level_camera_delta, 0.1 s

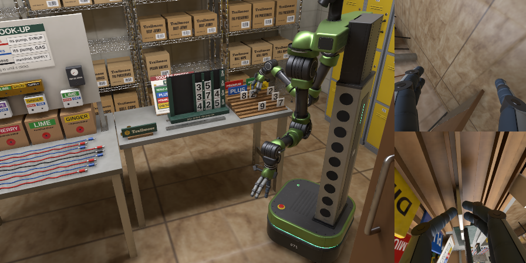R 356 927 2176, -40 90 -18, 31 -5 -95, 10, tips 0 -14 146, 12 12 147, -12 13 147. L 252 1067 1221, -38 81 -45, 52 59 62, 126, tips 0 75 145, 12 -74 147, -12 -74 147. Base. Camera 1760, -3 49 87, 100 6 0

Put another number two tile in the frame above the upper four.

R499503500500500500490t500506500i500494500m500495500 L500500500 B500500500
